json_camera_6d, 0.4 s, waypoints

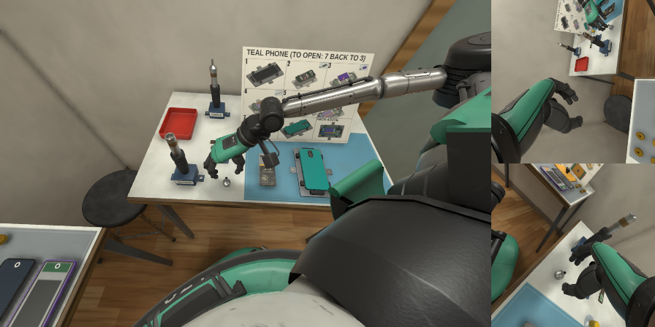R -56 25 516, -5 56 83, -99 9 -12, 49, tips 15 15 124, 24 79 125, 6 79 126, -10 41 66, -22 39 60. L -493 0 204, -35 25 90, -70 57 -43, 32, tips 15 -23 124, 24 -70 125, 6 -71 125, -10 -40 66, -21 -39 59. Base. Head -32 51. Camera 1310, 5 -56 -83
{"right": {"position": [-0.056, 0.025, 0.516], "rotation": [0.142, 0.826, -0.545, -0.989, 0.091, -0.118], "gripper": 0.049, "thumb": [0.015, 0.015, 0.124], "index": [0.024, 0.079, 0.125], "middle": [0.006, 0.079, 0.126], "ring": [-0.010, 0.041, 0.066], "little": [-0.022, 0.039, 0.060]}, "left": {"position": [-0.493, 0.000, 0.204], "rotation": [0.627, 0.779, 0.022, -0.699, 0.574, -0.427], "gripper": 0.032, "thumb": [0.015, -0.023, 0.124], "index": [0.024, -0.070, 0.125], "middle": [0.006, -0.071, 0.125], "ring": [-0.010, -0.040, 0.066], "little": [-0.021, -0.039, 0.059]}, "base": [0.000, 0.000, 0.000], "head": [-0.557, 0.891]}

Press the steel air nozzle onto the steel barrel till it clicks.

{"right": {"position": [-0.057, 0.040, 0.531], "rotation": [0.133, 0.826, -0.547, -0.990, 0.089, -0.106], "gripper": 0.040, "thumb": [0.015, 0.019, 0.124], "index": [0.024, 0.075, 0.125], "middle": [0.006, 0.075, 0.126], "ring": [-0.010, 0.041, 0.065], "little": [-0.021, 0.039, 0.059]}, "left": {"position": [-0.493, 0.000, 0.204], "rotation": [0.626, 0.779, 0.022, -0.699, 0.574, -0.426], "gripper": 0.033, "thumb": [0.015, -0.023, 0.124], "index": [0.024, -0.071, 0.125], "middle": [0.006, -0.071, 0.125], "ring": [-0.010, -0.041, 0.065], "little": [-0.021, -0.039, 0.059]}, "base": [0.000, 0.000, 0.000], "head": [-0.557, 0.890]}
